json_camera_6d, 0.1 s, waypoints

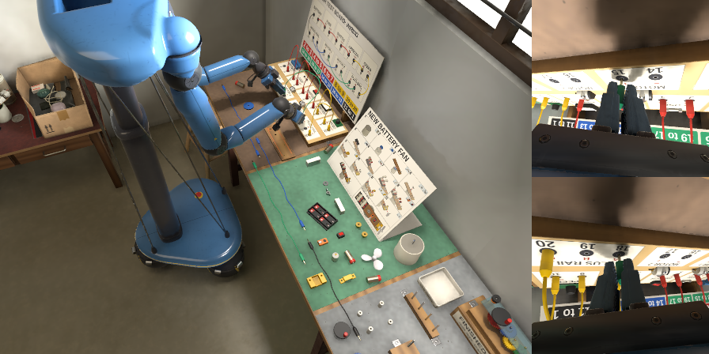R 155 -264 1809, 43 8 90, -74 -54 40, 10. L 76 -415 1926, 64 50 58, 7 -79 60, 10. Base. Camera 1339, 0 -61 -80
{"right": {"position": [0.155, -0.264, 1.809], "rotation": [-0.515, 0.840, 0.168, -0.744, -0.536, 0.399], "gripper": 0.010}, "left": {"position": [0.076, -0.415, 1.926], "rotation": [-0.763, 0.347, 0.545, 0.071, -0.793, 0.605], "gripper": 0.010}, "base": [0.000, 0.000, 0.000]}

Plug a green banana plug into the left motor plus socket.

{"right": {"position": [0.154, -0.259, 1.813], "rotation": [-0.517, 0.840, 0.164, -0.744, -0.536, 0.400], "gripper": 0.000}, "left": {"position": [0.075, -0.413, 1.931], "rotation": [-0.765, 0.345, 0.544, 0.071, -0.794, 0.604], "gripper": 0.000}, "base": [0.000, 0.000, 0.000]}
